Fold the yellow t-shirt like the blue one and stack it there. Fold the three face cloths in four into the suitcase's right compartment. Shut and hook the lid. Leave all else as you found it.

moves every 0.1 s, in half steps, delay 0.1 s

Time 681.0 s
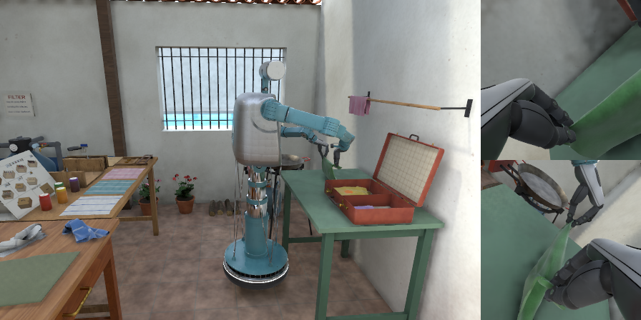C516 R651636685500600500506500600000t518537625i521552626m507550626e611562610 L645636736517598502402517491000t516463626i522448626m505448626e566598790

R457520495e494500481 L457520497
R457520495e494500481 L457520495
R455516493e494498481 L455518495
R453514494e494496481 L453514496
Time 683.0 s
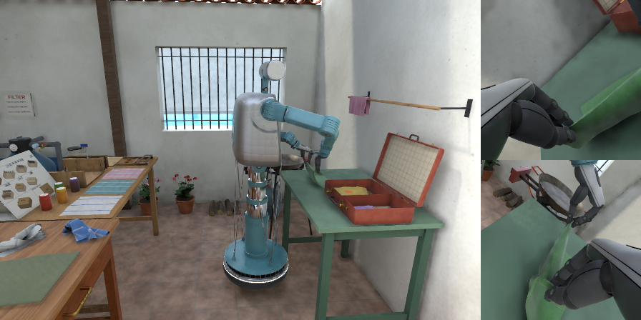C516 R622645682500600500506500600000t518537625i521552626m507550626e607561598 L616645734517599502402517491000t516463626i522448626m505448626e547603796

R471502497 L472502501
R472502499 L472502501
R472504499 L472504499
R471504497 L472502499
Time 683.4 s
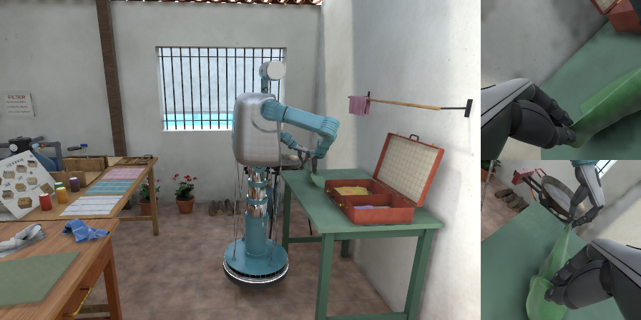C516 R616646682500600500506500600000t518537625i521552626m507550626e606562597 L610646734517598501402517491000t516463626i522448626m505448626e543603797

R469502498 L472502499
R467502496 L469502498
R467502496 L468504498
R469502498 L469504498
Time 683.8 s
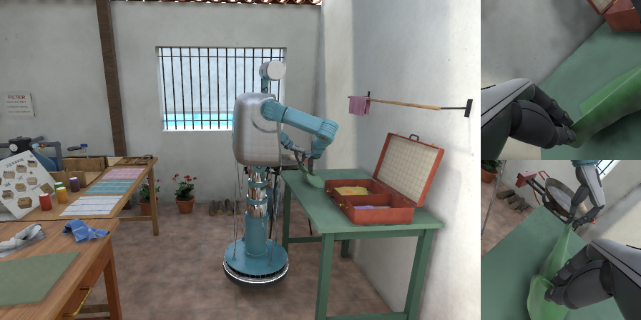C516 R609646682500600500506500600000t518537625i521552626m507550626e604565594 L604646734517599502402517491000t516463626i522448626m505448626e539603798

R480502498 L480502498
hold
hold
hold
hold
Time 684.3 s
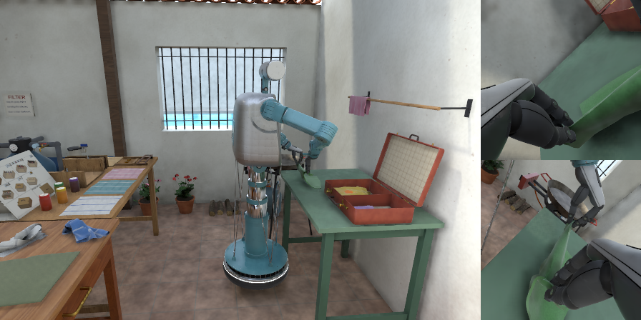C516 R606646682500600500506500600000t518537625i521552626m507550626e602567593 L600646734517599502402517491000t516463626i522448626m505448626e537603798

R492510499500502498500 L502508502500504502500
R484520500500504498500 L506518501500508502500e509490511
R480524498500506500500 L508522503500510502500
R482524498500506500500 L506522503500510504500
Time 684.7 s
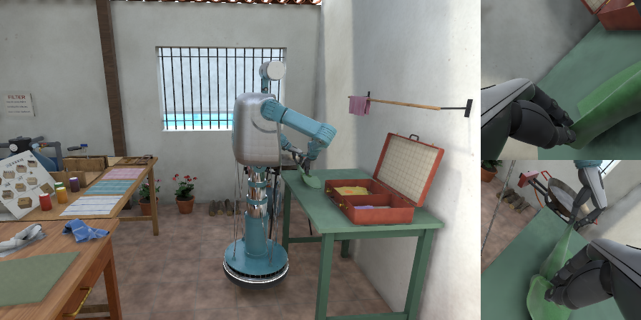C516 R604649682500600500508500600000t518537625i521553626m507550626e601570593 L601649734516599501401516495000t516463626i522448626m505448626e537603799

R482522500500506500500 L504522503500510504500
R484522500500506500500 L506520503498510502500
R496520499500506500500 L514518500498508502500
R510516497500506498500 L520514498500508502500
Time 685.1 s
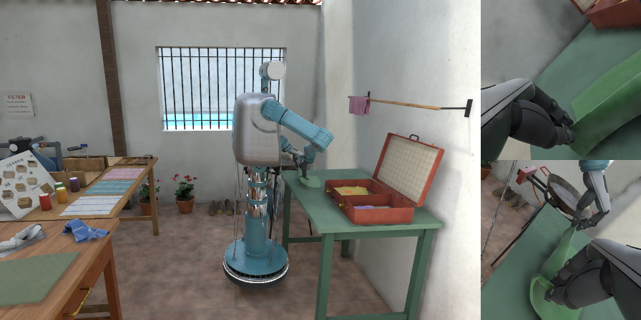C516 R600654682500600500512500599000t518537625i521553626m507551626e598575592 L602653734514599500401514502000t516463626i522448626m505448626e539601801

R514514496500506500500 L520514498500506502500
R516514496500504500500 L520514498500506502500
R516514496500504500500 L520514500500506502500
R516514496500506500500 L520514500500508502500
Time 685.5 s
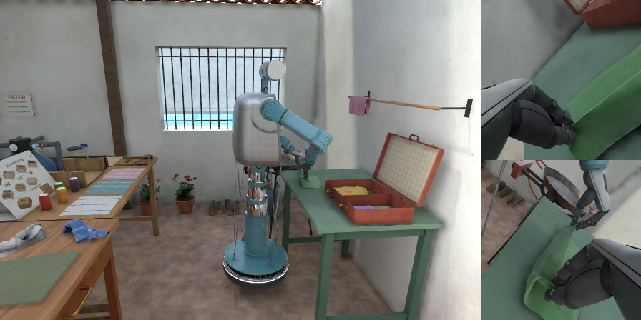C516 R603657681500600500516500599000t518537625i521553626m507551626e597577592 L607656733512599500401512507000t516463626i522448626m505449626e541601800

R516514496500506500500 L522514497500508502500
R516514496500506500500 L522514497500506502500
R518514496500506500500 L520512498500506502500
R518514496e503500506 L520512498500506502500
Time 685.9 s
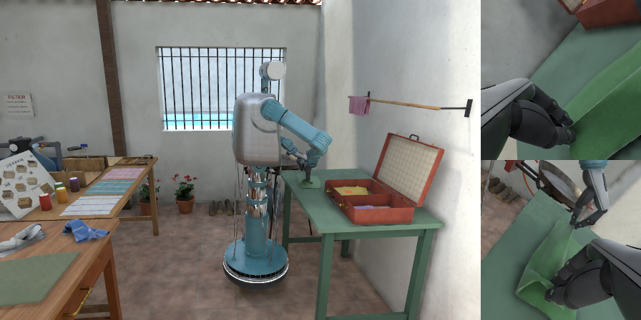C516 R607660680500600500520500598000t518537625i521553626m507551626e596579592 L611660733511599499401511512000t516463626i522448626m505449626e544601799

R518514498500502498500e507498507 L520514498
R518514498 L520514498
R518514498 L520512498
R518514498 L520512498
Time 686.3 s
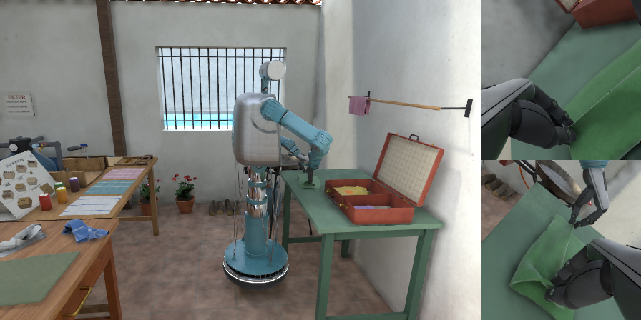C516 R610663680501600500522500598000t518537625i521553626m507551626e597579594 L615662732510599499401510514000t516463626i522448626m505449626e547602797

R518514498 L518512498
R518514498 L518512498
R518514498 L520512498
R518514498 L518512498
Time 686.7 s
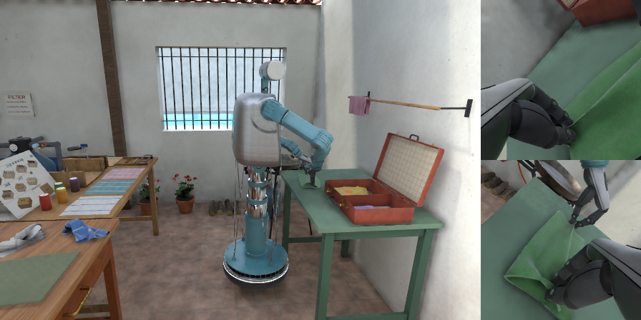C516 R614666679501600500522500598000t518537625i521553626m507551626e599578596 L619665731510599499401510514000t516463626i522448626m505449626e549603795

R512510497 L512508499
hold
hold
R500500500
hold
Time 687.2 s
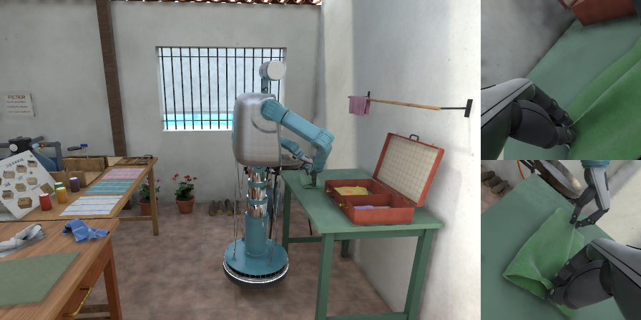C516 R616668679501600500522500598000t518537625i521553626m507551626e600578597 L621666731510599499401510514000t516463626i522448626m505449626e551604794

hold
R502490500 L500492500
R504480500498502502500 L502484498e507490507
R504476500 L504480498
R504478500 L506480497498502498500
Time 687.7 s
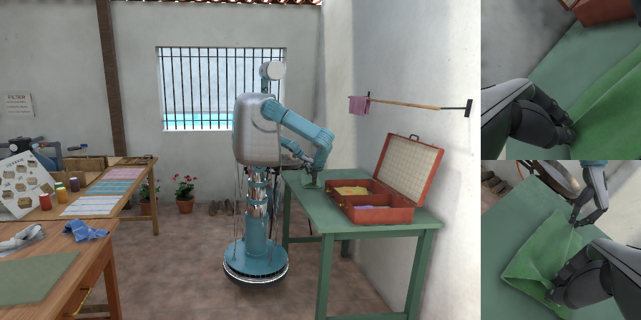C516 R617665679500600499523500597000t518537625i521553626m507551626e600576597 L621664731510599499401510514000t516463626i522448626m505449626e551603794

R504478500 L506480497
R506478499 L506480499
R508484499 L508484499
R514488498 L514488498
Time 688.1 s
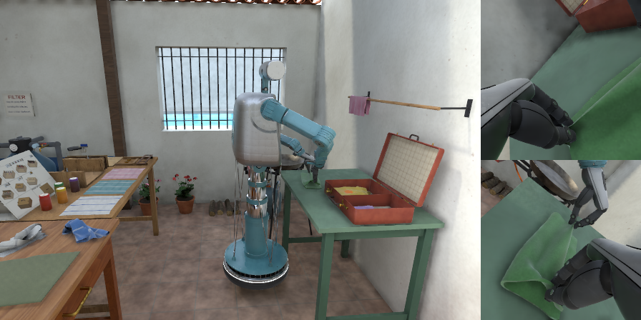C516 R618660679500600499523501597000t518537625i521553626m507551626e601573596 L622660730511599498402511514000t516463626i522448626m505449626e553601795

R516490498 L516492498
R516492498 L516492498
R516492498 L516492498
R516492498 L516492498
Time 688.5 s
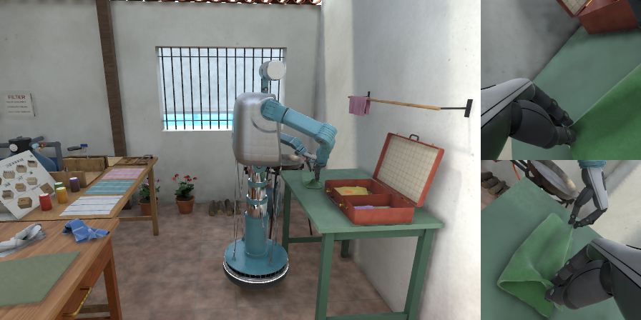C516 R621658678500600499523501597000t518537625i521553626m507551626e603570597 L626658730511599498402511514000t516463626i522448626m505449626e555601795

R518498498 L518498498
R518504498 L518504498
R520506500 L520506498
R518506498 L518506498
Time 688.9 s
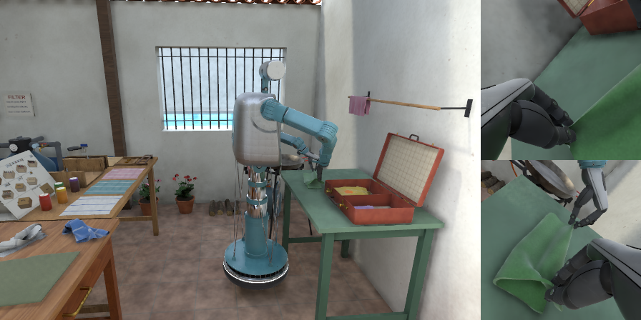C516 R625658678500600499523501597000t518537625i521553626m507551626e605568598 L629658729511599498402511515000t516463626i522448626m505449626e557601793

R512504499 L512504499
hold
hold
hold
hold
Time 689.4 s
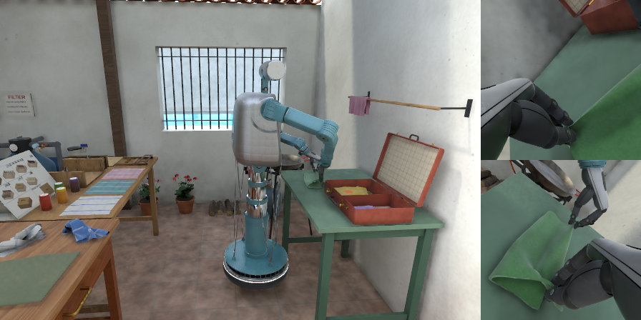C516 R627659678500600499523501597000t518537625i521553626m507551626e606567600 L631659729511599498402511515000t516463626i522448626m505449626e558601792

hold
L498500500
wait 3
R498508500 L498506500
R496514499 L498514500500498502500
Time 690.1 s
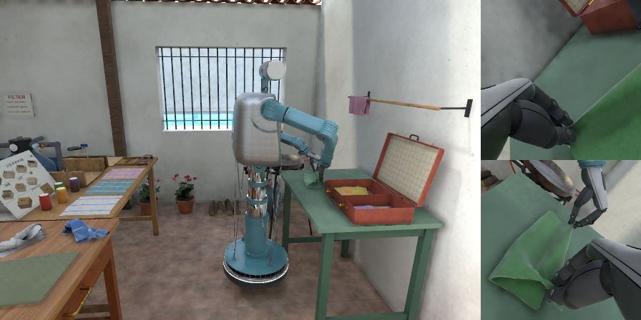C516 R627659677500600499523501597000t518537625i521553626m507551626e606567600 L631659729511599498402511515000t516463626i522448626m505449626e558601792

R496516499 L498516500
R496516500502502502500 L498516500
R492514501 L494512501
R490512501500500500500 L490510501
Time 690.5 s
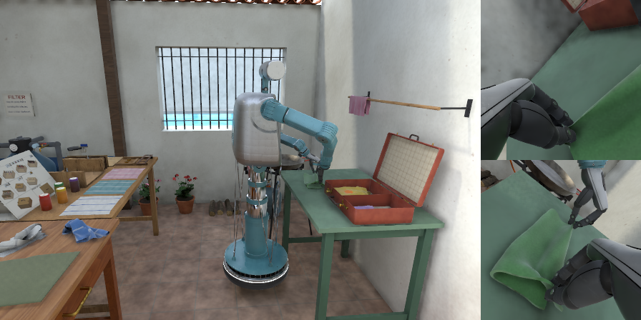C516 R625662678499600500523500597000t518537625i521553626m507551626e605569600 L631662729510599498401510514000t516463626i522448626m505449626e558602791

R490510501 L488510501
R488508501 L488510501
R490508501 L490508501
R488508501 L488508501
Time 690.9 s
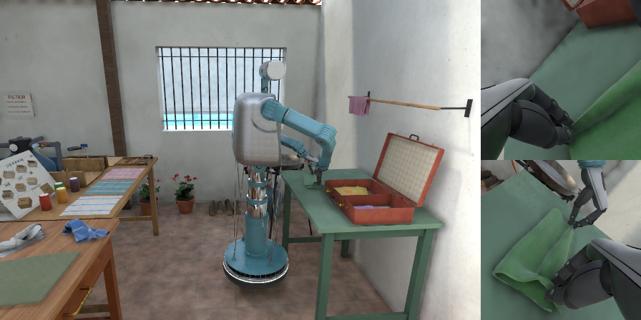C516 R623664678500600500523500597000t518537625i521553626m507551626e604572600 L628664730510599498401510514000t516463626i522448626m505449626e556603791

R486508502 L486508502
R486506502 L484506502
R486506500 L486506502e495498507
R484506500 L486506504
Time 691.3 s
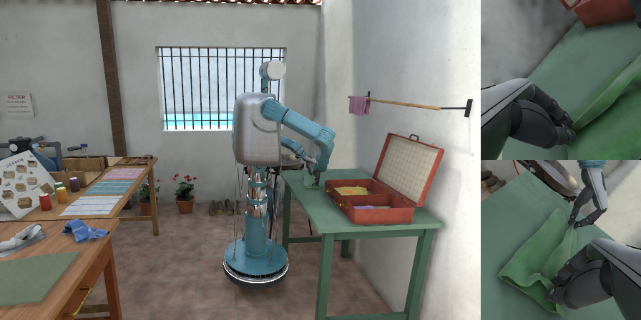C516 R621666678500600500523500597000t518537625i521553626m507551626e602574599 L625666730510599498401510514000t516463626i522448626m505449626e554603792

R484508502 L484506502
R486506502 L484506502
R490504501
L498502500
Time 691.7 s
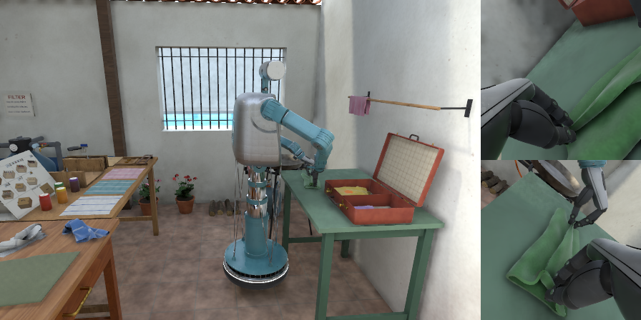C516 R617667679500600500523500597000t518537625i521553626m507551626e600577598 L622667730510599498401510514000t516463626i522448626m505449626e552603793

hold
hold
R500476502500498500500 L498476502502496502500
R502452504500496500500 L497452504502494504500
R505442505500494500500 L497442506500492504500
